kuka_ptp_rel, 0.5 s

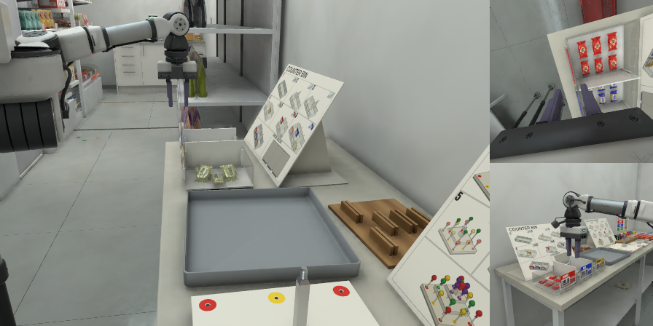R joints -89 101 81 83 80 100 112, 631 416 1012, 0 1 -100, 95 -30 0, 35. Torso joints 614. Base. Camera 274 -707 1247, 44 83 -35, 89 -46 2

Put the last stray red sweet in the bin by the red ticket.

PTP_REL {A1 -7.46, A2 1.77, A3 -1.30, A4 3.96, A5 -2.41, A6 0.53, A7 2.96}
SET_torso({t1 1.0})
